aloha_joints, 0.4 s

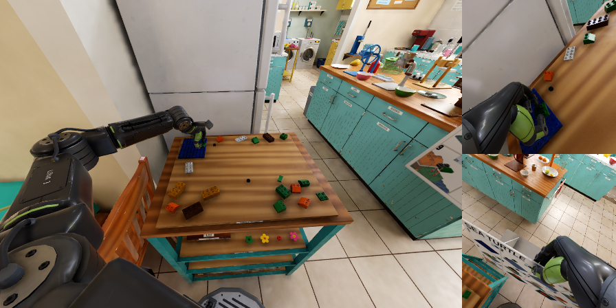R joints 133 52 -86 47 -103 112 -127, 479 -500 1289, 7 41 -91, 54 -78 -32, 0, tips 16 40 124, 22 53 125, 4 53 125, -12 52 121, -27 50 109. L joints 81 64 -85 89 61 -57 44, 577 395 909, 1 -1 -100, -98 -19 -1, 8, tips 18 -30 106, 18 -62 108, 6 -43 68, -10 -42 61, -21 -40 55. Torso joints 385. Base. Head 24 41. Camera 100 33 1362, 69 30 -66, 40 -92 0
[1.412, 1.121, -1.478, 1.555, 1.073, -1.003, 0.770, 0.08, 0.018, -0.030, 0.106, 0.018, -0.062, 0.108, 0.006, -0.043, 0.068, -0.010, -0.042, 0.061, -0.021, -0.040, 0.055, 2.327, 0.910, -1.506, 0.816, -1.806, 1.962, -2.224, 0.00, 0.016, 0.040, 0.124, 0.022, 0.053, 0.125, 0.004, 0.053, 0.125, -0.012, 0.052, 0.121, -0.027, 0.050, 0.109, 0.385, 0.000, 0.000, 0.000, 0.410, 0.721]

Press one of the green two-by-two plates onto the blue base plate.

[1.391, 1.070, -1.452, 1.212, 1.125, -0.943, 0.664, 0.00, 0.018, -0.032, 0.105, 0.019, -0.056, 0.105, 0.006, -0.044, 0.064, -0.010, -0.043, 0.058, -0.021, -0.041, 0.053, 2.330, 0.904, -1.507, 0.807, -1.808, 1.964, -2.229, 0.00, 0.019, 0.059, 0.116, 0.020, 0.039, 0.119, 0.004, 0.049, 0.123, -0.011, 0.049, 0.120, -0.027, 0.050, 0.109, 0.384, 0.000, 0.000, 0.000, 0.410, 0.721]
